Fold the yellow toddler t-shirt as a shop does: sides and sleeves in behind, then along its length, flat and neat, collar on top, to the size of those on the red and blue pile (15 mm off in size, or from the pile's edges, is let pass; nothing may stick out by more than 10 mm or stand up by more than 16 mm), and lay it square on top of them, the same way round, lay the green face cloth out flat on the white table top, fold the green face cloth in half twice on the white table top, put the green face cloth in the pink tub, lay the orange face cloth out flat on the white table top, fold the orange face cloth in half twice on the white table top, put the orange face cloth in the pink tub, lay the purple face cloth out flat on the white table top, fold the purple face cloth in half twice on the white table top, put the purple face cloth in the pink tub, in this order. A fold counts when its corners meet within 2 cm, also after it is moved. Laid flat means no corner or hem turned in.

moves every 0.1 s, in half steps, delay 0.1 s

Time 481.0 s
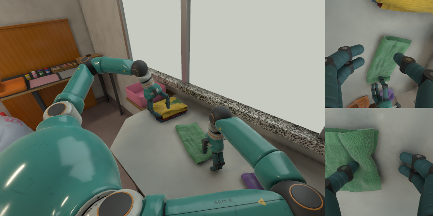C534 R540644363496600506528507404066t500458645i512541647m488541647e555582286 L492616419535593496581472552047t500533645i512468647m488469646e403565451

hold
R500492498t500502500i500499500m500499500e501506496 Le502512500
R501482496t500504500i500497500m500497500
R501472496t500503500
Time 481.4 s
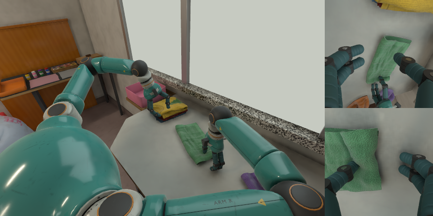C534 R540644363496600506528507404066t500458645i512541647m488541647e555583285 L492616419536593496581471552047t500533645i512468647m488469646e403566451

R503466496t500503500i500497500m500497500
R505470497498500498500t500503500i500497500m500497500
R509468498495500497500t500503500
R511468498495500497500t500507499i500495499m500495499
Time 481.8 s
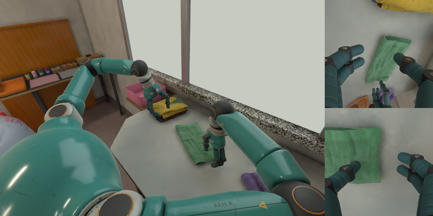C534 R540638362496600505528506404059t500462646i512538647m488538647e555581285 L492616419536593496581471552047t500533645i512468647m488469646e403566451

R513470498495500495500t500501500i500499500m500499500
R513476498t500504500i500496500m500496500
R512482500496500497500t500500501i500498500m500498500
R508490500t500504500i500497500m500497500
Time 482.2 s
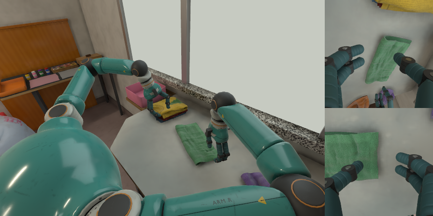C534 R543631362499600502528502404052t500466645i512535646m488535646e554578286 L492616419536593496581472552047t500533645i512468647m488469646e403566451

R502496500t500499500i500499500m500499500
hold
Rm500501500
L502500500
R500500498500504500500 L508500500502506500500
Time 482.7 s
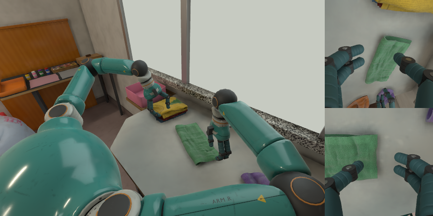C534 R544630362500600501528501404049t500466645i512533646m488532646e554577287 L492616419536593496581472552047t500533645i512468647m488469646e403567451

R501498496502510502500 L516500499504514501500
R501498494504512503500 L522500500504518503500
R501498494502514502500 L522502500504518503500
R501496494502514502500 L525502499506520501500
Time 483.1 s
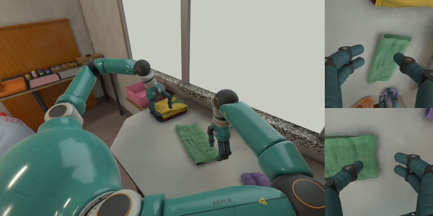C534 R544629361499600502522502403050t500466645i512533646m488533646e554577285 L495616419534594495585471544047t500533645i512468647m488469646e407567451

R503494495504514503500 L526502501506522501500
R504496493504516503500 L529504500505524503500
R502496492502518502500 L529504500505526503500t500499500i500501500m500501500
R502496492502518502500 L529504500508528502500
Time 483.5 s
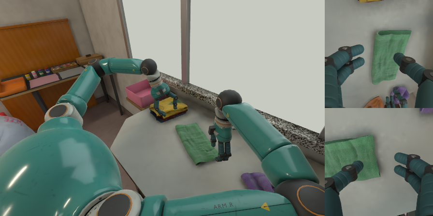C534 R545628360497600504511504401050t500466645i512533646m488533646e554577283 L500617419531595493592472528047t500533645i512468647m488469646e414568451

R502494492503518505500 L529504500508528502500
R502494490503520505500 L531506498507528504500
R502494490504522503500 L531508498507530504500
R502494490504522503500 L529508500508532502500e535500489
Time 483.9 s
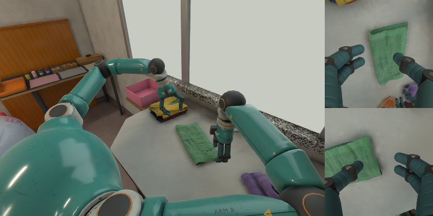C534 R545627358496600506496506400050t500466645i512533646m488533646e554576279 L507618419528596492596473506046t500532645i512469647m488469646e422569449

R502494490503520505500e496490479 L529506500508532502500
R502494490505522505500 L529506500507532504500
R502494490505522503500 L529508500507532504500
R504494491504522503500 L529508500508534502500
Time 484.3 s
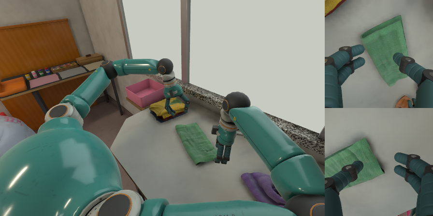C534 R545626356494599511480509403050t500466645i512533646m488533646e553575275 L513620419523597491595476481046t500532645i512469647m488469646e429570447

R502494490503522505500 L525510499510534502500
R502494488503524505500 L522510500509534504500
R502494488503524505500 L522510500509534504500
R502494490505524505500 L520512500507534504500
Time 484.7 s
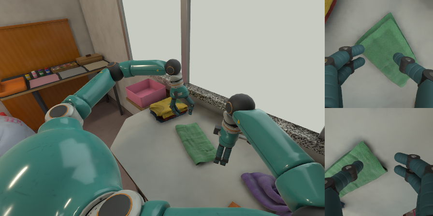C534 R546625354494599514463511408050t500466645i512533646m488533646e553574270 L519622419518598492588480456046t500532645i512469647m488469646e437572444

R502494490505524505500 L516512501507534504500
R502494488504524503500 L514512501506530501500
R502494490504522503500 L514512501504524501500
R502494490503522505500 L514512503502520502500
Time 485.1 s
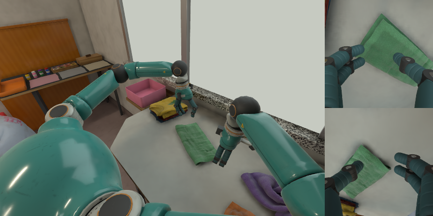C534 R546623351494598519446513417050t500466645i512533646m488533646e552574265 L522624419514599493574485435046t500532645i512469647m488469646e443573441

R502494490503524505500 L512512502502520502500
R502494490503524505500 L512514500502520502500
R502494490505522503500 L512514500502518502500
R502494488505522503500 L510516502502518502500
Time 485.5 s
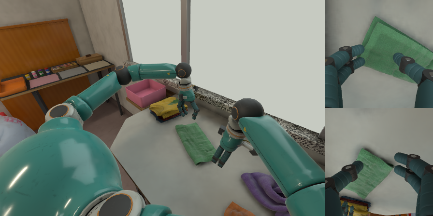C534 R547622349494597523432513428050t500466645i512533646m488533646e550573261 L525627420511599492563487424046t500532645i512469647m488469646e446575439

R502494488503522505500 L510518502502518502500
R502494492503520505500 L510518502500516502500
R502496492503520505500 L508516502500516500500
R502496490504520503500 L506516501502516500500
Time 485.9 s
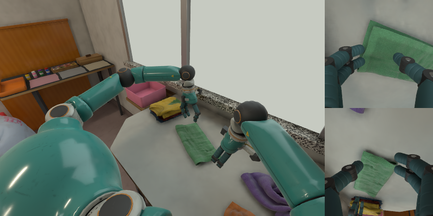C534 R547621347496596527421513441050t500466645i512533646m488533646e549572257 L527631420508599491553489416046t500532645i512469647m488469646e450578437

R502494490504520503500 L506516499502516502500
R502494492504518503500 L506516499502516502500
R502496492501516504500 L506516501500514502500
R502496492501516504500 L504516501500514502500
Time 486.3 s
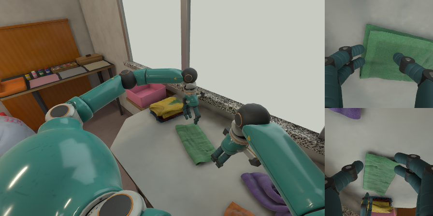C534 R548619345498595530412513453050t500466645i512533646m488533646e547572253 L529634420505599492542490410046t500532645i512469647m488469646e452580435

R501496494504516503500 L502514500500514500500
R501496494504516503500 L502514500502512500500
R501496494502514502500 L502512500502510502500
R501498494502512502500 L502512500500510502500
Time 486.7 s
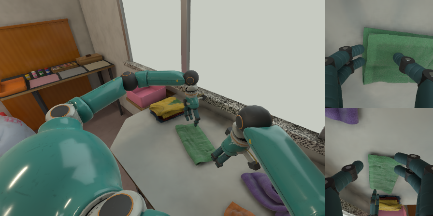C534 R548619344499595532407511465050t500466645i512533646m488533646e546571250 L529638420504600491533491406046t500532645i512469647m488469646e454582434

R501498496502510500500 L500510500500508500500
R500498498
R500498498500502500500 L500502500500502500500
hold
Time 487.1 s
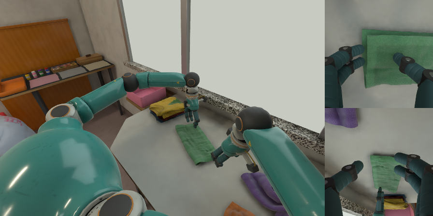C534 R548618343501594533405511471050t500466645i512533646m488533646e545571249 L529640420502600491528491404046t500532645i512469647m488469646e454583434

R500500500
hold
L500504500
L500508502
L500512502e500498500
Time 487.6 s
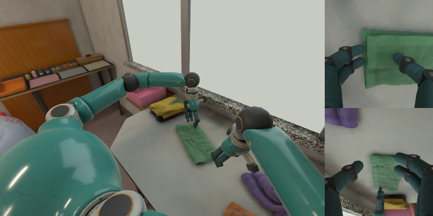C534 R548618343501594533405511472050t500466645i512533646m488533646e545571249 L529640420502600491527491404046t500532645i512469647m488469646e454583434

L499514504
L499514504
L499516504
L500514502
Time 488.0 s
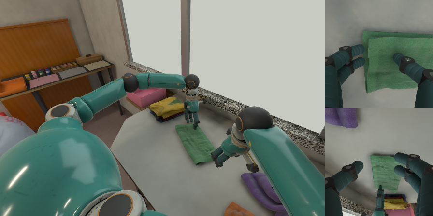C534 R548618343501594533405511472050t500466645i512533646m488533646e545571249 L529643421502600491527491404046t500532645i512469647m488469646e454583434

L500510502
L500506500
hold
L500502500
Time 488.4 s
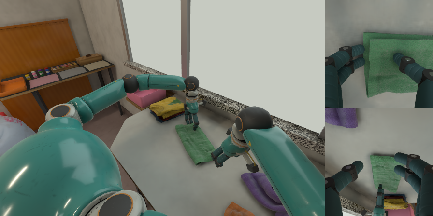C534 R548618343501594533405511472050t500466645i512533646m488533646e545571249 L529645421502600491527491404045t500532645i512470646m488470646e454585434

hold
Lt500497500i500502500m500502500
L500502498t500496500i500503500m500503500
L501502494t500492498i500506499m500506499
L502502492t500489497i500509498m500509498
L501502494t500489497i500509498m500508498
L501502494i500507499m500507499
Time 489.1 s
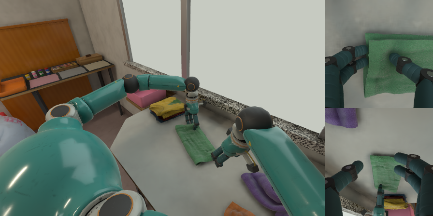C534 R548618343501594533405511472050t500466645i512533646m488533646e545571249 L529645420502600491527491404030t500523643i512476645m488476645e454585434

L503500495t500494500i500505500m500505500
L503500495t500495500i500505500m500505500
L501500494t500496500i500504500m500505500
L501500494t500495499i500505499m500505499
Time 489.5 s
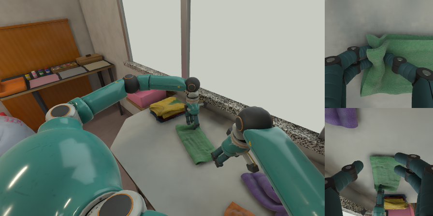C534 R548618343501594533405511472050t500466645i512533646m488533646e545571249 L530645419502600491527491404016t500516643i512483645m488482645e455585433

L501500494t500495499i500505499m500505499
L502500492
L502500492t500496500i500504500m500504500
Lm500504500
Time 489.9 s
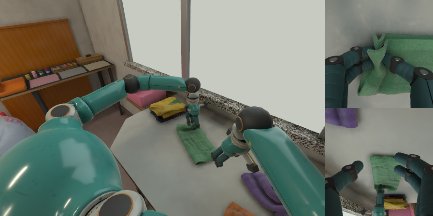C534 R548618343501594533405511472050t500466645i512533646m488533646e545571249 L530645417502600491527491404009t500512642i512487644m488486644e455585433

Lt500497499i500504499m500505499
Lt500496499i500505499m500506499
Lt500495499
L502502498
Li500505499
Lt500495498m500506498
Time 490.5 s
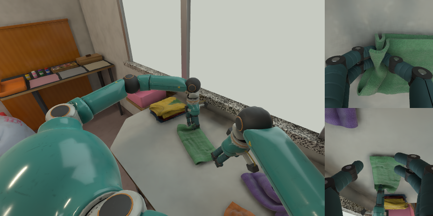C534 R548618343501594533405511472050t500466645i512533646m488533646e545571249 L530645417502600491527491404006t500511643i512488645m488487645e456584433

hold
Lt500494498m500507498
Li500505498
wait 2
L500496498502500500500
L498488498
L499482496502500500500
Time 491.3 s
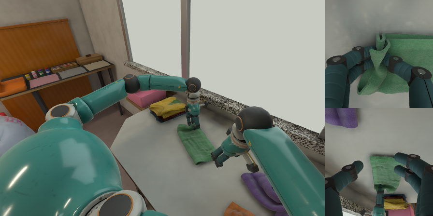C534 R548618343501594533405511472050t500466645i512533646m488533646e545571249 L530644417502600492527492404005t500511643i512489645m488488646e456584433

L501478494502500500500i500506498
L502474492504500501500
L502474492
L502474490502500500500t500494498m500507498
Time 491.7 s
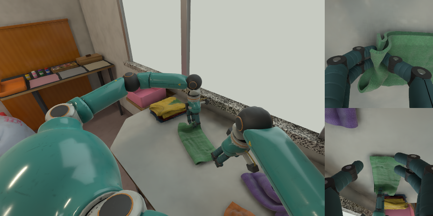C534 R548618343501594533405511472050t500466645i512533646m488533646e545571249 L530639415502600494527494404005t500511643i512489645m488488646e456581432

L503474486504500503500
L504474482
L504474480504500501500
L506474479504500501500t500493497
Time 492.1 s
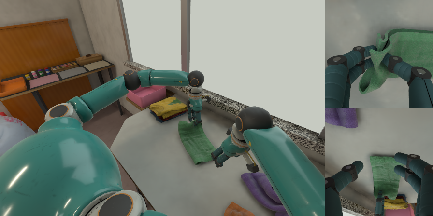C534 R548618343501594533405511472050t500466645i512533646m488533646e545571249 L531634412501600496527496404005t500511644i512489645m488488646e458578430

L507476475504500501500
L506478471504500501500
L506478471504500501500
L506482469
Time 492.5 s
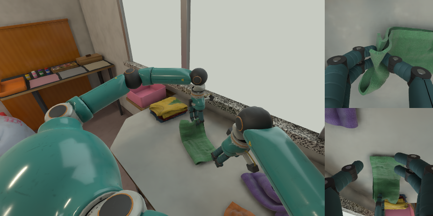C534 R548618343501594533405511472050t500466645i512533646m488533646e545571249 L533628407500600499527499404005t500511643i512489646m488488646e460575426

L506484469
L507484467
L509486467
L509490467
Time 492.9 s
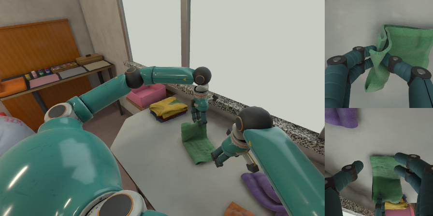C534 R548618343501594533405511472050t500466645i512533646m488533646e545571249 L534624400500600500527500404005t500511643i512489646m488488646e463573422

L507496467
L506504469
L508512471
L507518475
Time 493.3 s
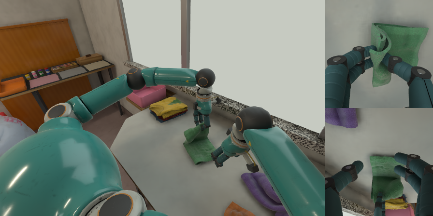C534 R548618343501594533405511472050t500466645i512533646m488533646e545571249 L536624393500600500527500404005t500511643i512489646m488488646e466572418

L505522476
L504522480
L504520482
L503518484
